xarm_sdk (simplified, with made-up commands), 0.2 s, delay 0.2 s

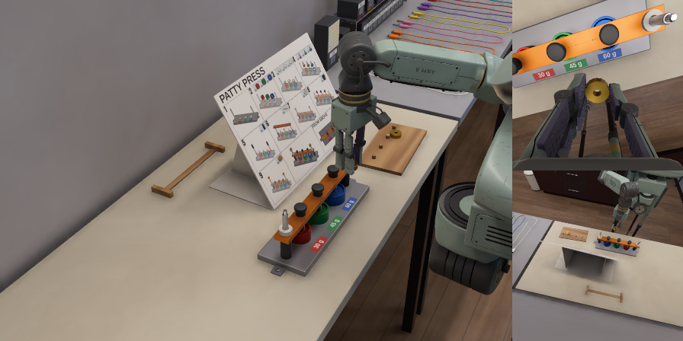R 527 -181 1022, 0 -1 -100, -29 -96 1, 28. Base. Camera 109 853 1756, 44 -70 -56, -86 -51 -4
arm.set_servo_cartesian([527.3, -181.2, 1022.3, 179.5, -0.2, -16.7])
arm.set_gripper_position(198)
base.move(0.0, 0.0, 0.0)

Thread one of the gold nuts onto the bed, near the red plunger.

arm.set_servo_cartesian([544.6, -81.1, 1045.6, 179.8, 0.3, -7.1])
arm.set_gripper_position(173)
